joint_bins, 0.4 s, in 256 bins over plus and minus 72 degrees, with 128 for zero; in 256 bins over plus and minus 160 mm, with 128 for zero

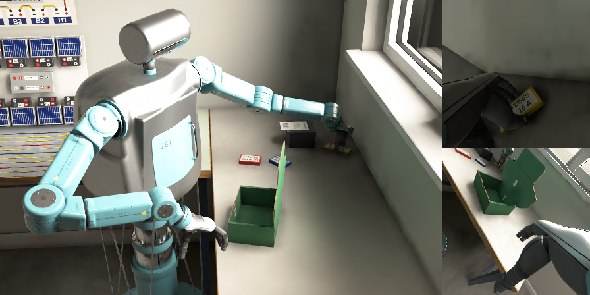R joints 51 72 -63 127 72 -47 -3, 385 -222 934, 0 0 -100, 57 82 0, 96, tips 15 -12 123, 21 105 124, 4 106 126. L joints 35 50 -10 45 12 -68 75, 418 719 819, 0 0 -100, 6 -100 0, 39, tips 15 -19 124, 21 -72 125, 4 -74 125. Torso joints 337. Base. Camera 1076 -1168 1898, -48 73 -48, 84 54 -2

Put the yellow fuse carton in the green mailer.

128 128 128 128 128 128 128 255 128 128 128 128 128 128 128 128 128 122 134 130 144 133 118 128 65 129 127 128 128 128 128 128 128 128 128 128 128 128
